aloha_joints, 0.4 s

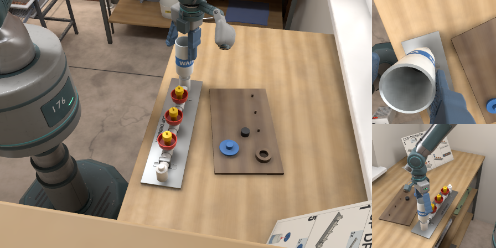R joints -26 34 109 0 37 139, 499 227 166, 0 0 -100, 92 -39 0, 73. Torso joints 266. Base. Camera 764 -561 795, -22 62 -75, 94 34 0
[-0.453, 0.586, 1.899, -0.002, 0.652, 2.429, 0.82, 0.266, 0.000, 0.000, 0.000]

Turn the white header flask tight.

[-0.451, 0.533, 1.884, -0.004, 0.719, 2.430, 0.82, 0.266, 0.000, 0.000, 0.001]
